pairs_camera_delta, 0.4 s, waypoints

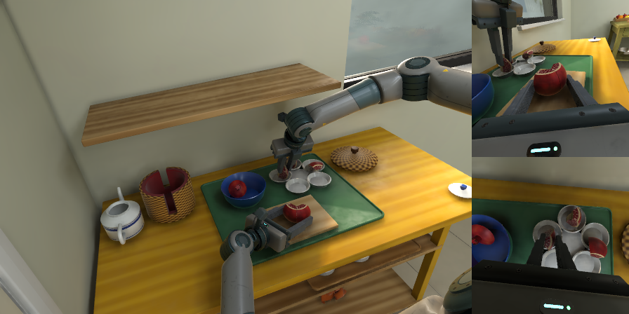R 177 40 1087, -4 55 84, 96 -20 17, 25. L 189 177 921, 72 -20 66, 69 33 -65, 77. Base. Camera 697, -10 -84 -53

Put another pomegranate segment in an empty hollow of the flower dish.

R: position x=+0 y=+2 z=+0 rotation rx=+0.0 ry=+0.0 rz=-0.1 grip=+14 | L: position x=+0 y=+1 z=+1 rotation rx=-0.1 ry=-0.1 rz=+0.2 grip=-6 | base forward=+0 left=+0 turn_left=+0.0
